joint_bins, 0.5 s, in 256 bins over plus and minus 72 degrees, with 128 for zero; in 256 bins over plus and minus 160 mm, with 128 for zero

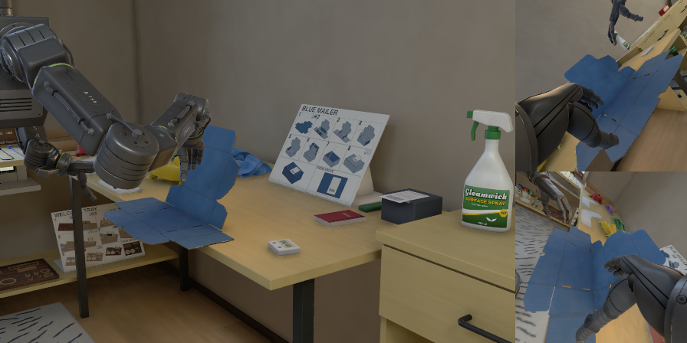R joints 19 53 -29 122 72 -66 -18, 415 -164 165, -2 8 -100, 48 87 5, 81, tips 12 -21 98, 18 98 99, 4 99 100, -10 98 98, -24 92 83. L joints 48 62 -123 132 -58 -61 109, 312 130 76, 44 -24 -87, -76 42 -50, 58, tips 13 -6 104, 18 -75 106, 4 -77 105, -10 -77 102, -24 -79 90. Torso joints 796. Base. Camera -226 -1433 478, 55 81 -21, 83 -56 0

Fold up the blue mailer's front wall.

156 99 92 96 125 126 104 237 128 137 133 128 116 131 128 116 130 128 115 129 128 122 131 113 103 136 106 128 122 128 129 128 126 128 128 134 128 128 133 128 128 133 128 128 135 129 128 128 128 128
